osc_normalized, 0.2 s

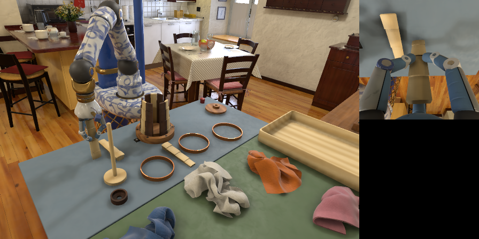R 400 -358 106, 0 -1 -100, -51 -86 1, 17, tips 0 -16 147, 15 7 147, -14 8 148. Base. Camera 1162 -596 598, -65 58 -49, 65 76 4

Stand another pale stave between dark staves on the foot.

[0.000, 0.000, 0.040, 0.000, 0.000, 0.000, 0.97, 0.000, 0.007, -0.005, -0.015, 0.010, -0.007, 0.023, -0.015, -0.020, 0.000, 0.000, 0.000]
